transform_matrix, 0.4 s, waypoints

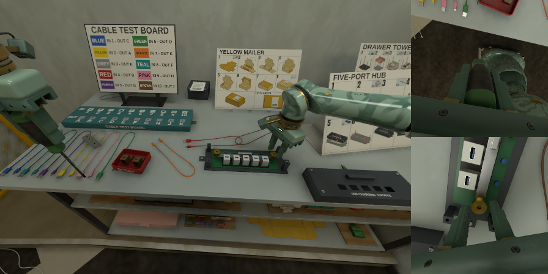R 562 -227 55, 0 1 -100, 90 43 1, 31. L 382 322 264, 0 0 -100, -2 -100 0, 29. Base. Camera 175 4 466, 74 3 -68, 5 -100 0
right matrix: -0.433 0.901 0.002 0.562 0.901 0.433 0.008 -0.227 0.006 0.005 -1.000 0.055; gripper: 0.031
left matrix: 1.000 -0.019 0.000 0.382 -0.019 -1.000 0.002 0.322 0.000 -0.002 -1.000 0.264; gripper: 0.029
base: 0.000 0.000 0.000

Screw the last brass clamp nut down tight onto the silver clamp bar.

right matrix: -0.975 0.222 -0.004 0.561 0.222 0.975 0.007 -0.228 0.006 0.006 -1.000 0.056
left matrix: 1.000 -0.019 0.001 0.382 -0.019 -1.000 0.002 0.322 0.001 -0.002 -1.000 0.264; gripper: 0.019
